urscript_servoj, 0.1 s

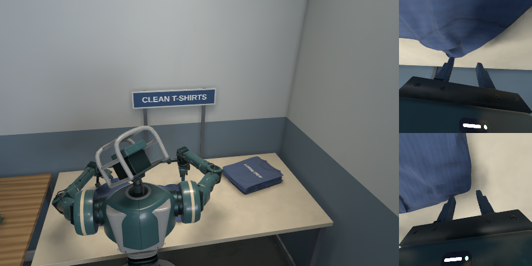R joints 77 34 -80 63 -104 82 -62, 608 -267 877, 11 -1 -99, 99 0 11, 49. L joints 59 29 -54 65 54 -55 4, 694 201 875, 59 -23 -78, 39 92 2, 51. Torso joints 385. Base. Camera -985 -22 2045, 87 -19 -46, -19 -98 3
servoj([1.3413, 0.5973, -1.3977, 1.0921, -1.8146, 1.4292, -1.0836]) # right
rq_move(143) # right
servoj([1.0248, 0.5072, -0.9474, 1.1334, 0.9448, -0.9632, 0.0671]) # left
rq_move(137) # left
set_torso([0.385])
set_base([0.000, 0.000, 0.0000])

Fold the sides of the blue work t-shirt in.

servoj([1.3302, 0.5508, -1.4005, 1.0316, -1.8157, 1.4191, -1.0535]) # right
servoj([1.0224, 0.4701, -0.9345, 1.0393, 0.9859, -0.8904, -0.0246]) # left
